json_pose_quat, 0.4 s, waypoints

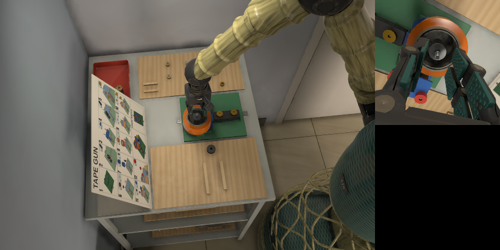R 611 -344 132, 0 0 -100, 98 18 0, 36. Base. Camera 682 320 1286, -2 -46 -89, -100 7 -1
{"arm": {"position": [0.611, -0.344, 0.132], "rotation": [0.000, 0.641, 0.767, 0.001], "gripper": 0.036}, "base": [0.000, 0.000, 0.000]}

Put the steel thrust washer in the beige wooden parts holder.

{"arm": {"position": [0.611, -0.345, 0.093]}}
